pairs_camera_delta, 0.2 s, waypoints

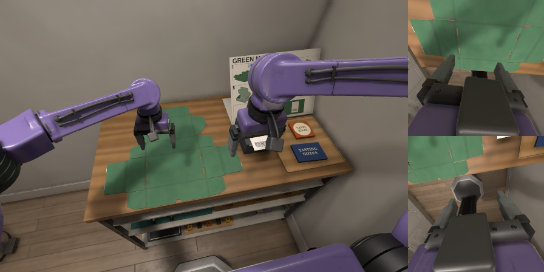R 122 27 497, 0 61 79, 98 -17 13, 94. L -157 28 664, -1 67 74, 100 -5 5, 94. Base. Head -12 52. Camera 1479, 0 -62 -79

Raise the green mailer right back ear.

R: position x=+0 y=+0 z=+0 | L: position x=-11 y=-12 z=+10 rotation rx=+3.5 ry=-3.4 rz=-4.3 | base forward=+0 left=+0 turn_left=+0.0
